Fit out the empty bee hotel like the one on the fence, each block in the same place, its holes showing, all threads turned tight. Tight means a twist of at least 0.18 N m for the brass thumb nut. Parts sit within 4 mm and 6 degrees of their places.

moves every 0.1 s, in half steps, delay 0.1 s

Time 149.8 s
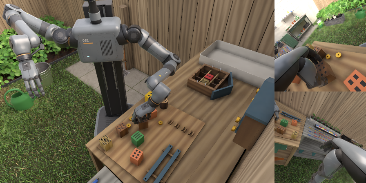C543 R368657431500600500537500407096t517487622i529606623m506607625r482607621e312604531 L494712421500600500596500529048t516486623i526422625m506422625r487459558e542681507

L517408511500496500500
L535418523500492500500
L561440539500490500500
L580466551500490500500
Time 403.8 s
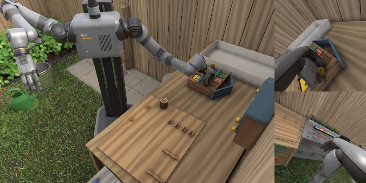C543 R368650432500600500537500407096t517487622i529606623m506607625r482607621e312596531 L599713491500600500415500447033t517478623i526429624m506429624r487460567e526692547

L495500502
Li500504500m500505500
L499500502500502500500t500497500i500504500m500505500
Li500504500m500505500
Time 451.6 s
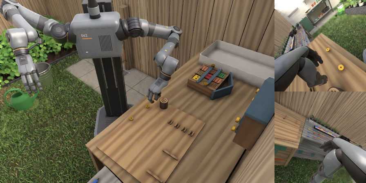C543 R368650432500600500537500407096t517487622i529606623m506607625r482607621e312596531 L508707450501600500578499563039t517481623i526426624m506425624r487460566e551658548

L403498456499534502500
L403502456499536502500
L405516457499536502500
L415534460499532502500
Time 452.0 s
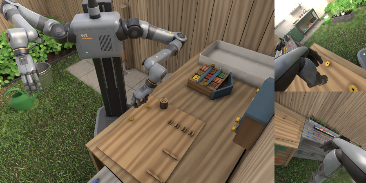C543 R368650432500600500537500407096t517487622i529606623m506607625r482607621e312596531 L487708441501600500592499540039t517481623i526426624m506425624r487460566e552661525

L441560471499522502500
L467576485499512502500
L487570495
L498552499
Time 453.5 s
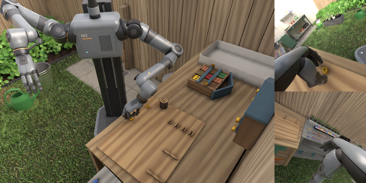C543 R368650432500600500537500407096t517487622i529606623m506607625r482607621e312596531 L478725436500600500596500529039t517481623i526426624m506425624r487460566e546671517

L499502502
L496506500
L493508501
L493508501
L495510502
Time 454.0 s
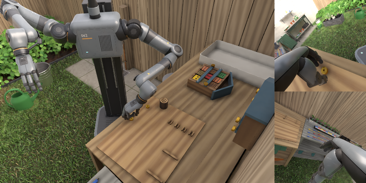C543 R368650432500600500537500407096t517487622i529606623m506607625r482607621e312596531 L477727437500600500596500529039t517481623i526426624m506425624r487460566e546672517

L496510500
L497510501
L498510499
L500510500
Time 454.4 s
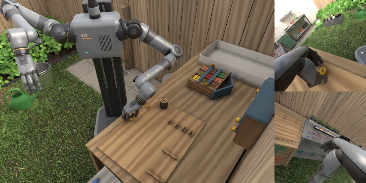C543 R368650432500600500537500407096t517487622i529606623m506607625r482607621e312596531 L477729437500600500596500529039t517481623i526426624m506425624r487460566e545673517

L500510500
L500510500
L500508500
L500506500
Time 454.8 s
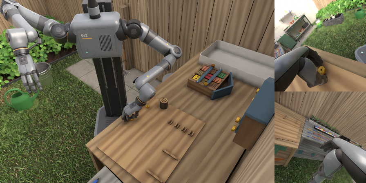C543 R368650432500600500537500407096t517487622i529606623m506607625r482607621e312596531 L477731437500600500596500529039t517481623i526426624m506425624r487460566e544674517

hold
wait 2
Lt500496500i500504500m500504500
hold
Li500504500m500504500
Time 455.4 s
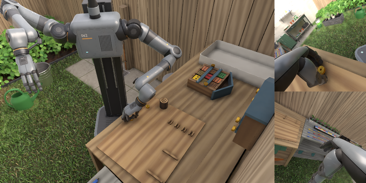C543 R368650432500600500537500407096t517487622i529606623m506607625r482607621e312596531 L477732437500600500596500529035t517479623i526428624m506427624r487460566e544674517

Lt500497500i500504500m500504500
Lt499497500i500504500m500504500
Lt499497500i500504500m500504500
Lt500497500i500504500m500504500
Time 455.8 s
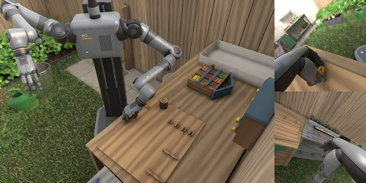C543 R368650432500600500537500407096t517487622i529606623m506607625r482607621e312596531 L477732437500600500596500529026t517475623i525433624m506432624r487460566e544674517

Lt500496500i500504500m500504500
Li500504500m500504500
Lt500501500i500499500m500504500
Lt500499500i500501500m500499500
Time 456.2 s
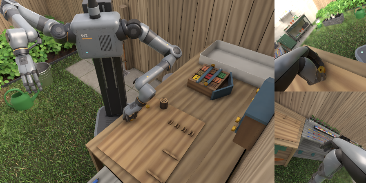C543 R368650432500600500537500407096t517487622i529606623m506607625r482607621e312596531 L477732437500600500596500529021t517473624i525436625m506436624r487460566e544674517

Lt501492498i500503499m500501499r500500499
Lt501487497i500506498m500503498r500500497
Lt501493498i500503499m500502499
Lt501493499i500504499m500503499r500500497
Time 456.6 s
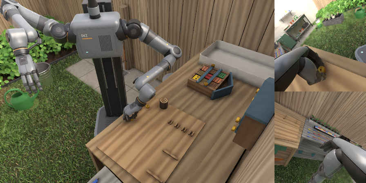C543 R368650432500600500537500407096t517487622i529606623m506607625r482607621e312596531 L477732437500600500596500529019t517471623i525436624m506436624r487460565e544674517

Lt501492498i500505499m500504499r500500497
Lt501491498i500506499r500500497
Lt501490497i499507498m500505498r500500497
Lt501489497r500500497
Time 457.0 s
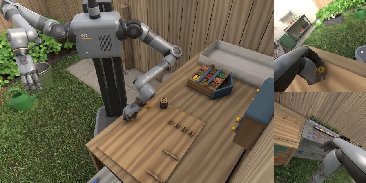C543 R368650432500600500537500407096t517487622i529606623m506607625r482607621e312596531 L477732437500600500596500529018t517471623i525436625m506437624r487460561e544674517

L500488500m500506498
L500472500t501488497r500499498
L500448500
L501428503r500499499
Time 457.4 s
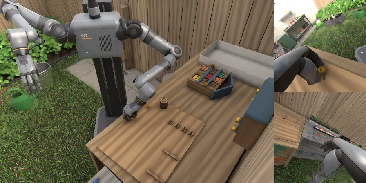C543 R368650432500600500537500407096t517487622i529606623m506607625r482607621e312596531 L477728437500600500596500529018t517471623i525437624m506437624r487459558e546672517

L510414503500494500500i499507498r500499499
L520414504500486500500t502487497r500499499
L541428508500476500500t502485496i499508498m500506498r500499499
L560448511500468500500e523464555
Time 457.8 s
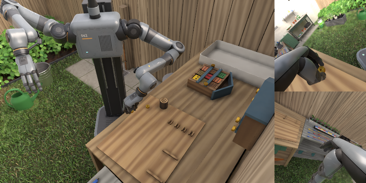C543 R368650431500600500537500407096t517487622i529606623m506607625r482607621e312596531 L480710437500600499593500536018t517471623i525437624m506437624r487458557e551664520

L574470514502462501500
L580488515502462501500m500507497
L583498514501462498500
L581502513501462498500
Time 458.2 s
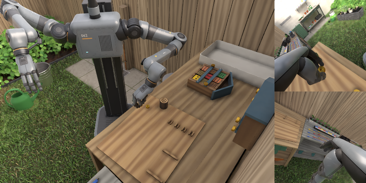C543 R368650432500600500537500407096t517487622i529606623m506607625r482607621e312596531 L496704440499600500580500560018t517471623i525437625m506437624r486458556e553658536

L581502513500464500500
L583500514500464500500
L581500518501462498500
L580500519501462498500
